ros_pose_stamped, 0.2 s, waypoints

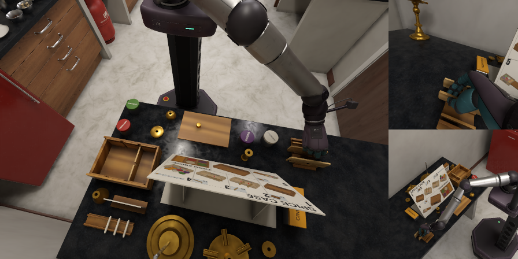R 416 659 49, 4 44 -90, 100 2 5, 1, tips 15 38 124, 24 54 125, 7 54 125, -10 40 63, -21 39 57. Base. Camera 741 228 699, -44 -9 -90, -21 98 0
pose: {position: {x: 0.4159, y: 0.6594, z: 0.0492}, orientation: {x: -0.679, y: -0.698, z: -0.174, w: 0.144}}
gripper: {position: 0.0014}
thumb: {thumb_x: 0.0154, thumb_y: 0.0376, thumb_z: 0.1235}
index: {index_x: 0.0238, index_y: 0.0540, index_z: 0.1247}
middle: {middle_x: 0.0067, middle_y: 0.0540, middle_z: 0.1249}
ring: {ring_x: -0.0099, ring_y: 0.0402, ring_z: 0.0635}
little: {little_x: -0.0211, little_y: 0.0394, little_z: 0.0572}
base: {forward: 0.0000, left: 0.0000, turn_left: 0.000}

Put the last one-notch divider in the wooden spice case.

pose: {position: {x: 0.4175, y: 0.6538, z: 0.0796}, orientation: {x: -0.686, y: -0.692, z: -0.174, w: 0.142}}
gripper: {position: 0.0000}
thumb: {thumb_x: 0.0171, thumb_y: 0.0504, thumb_z: 0.1188}
index: {index_x: 0.0226, index_y: 0.0488, index_z: 0.1230}
middle: {middle_x: 0.0061, middle_y: 0.0473, middle_z: 0.1217}
ring: {ring_x: -0.0099, ring_y: 0.0402, ring_z: 0.0605}
little: {little_x: -0.0202, little_y: 0.0399, little_z: 0.0553}
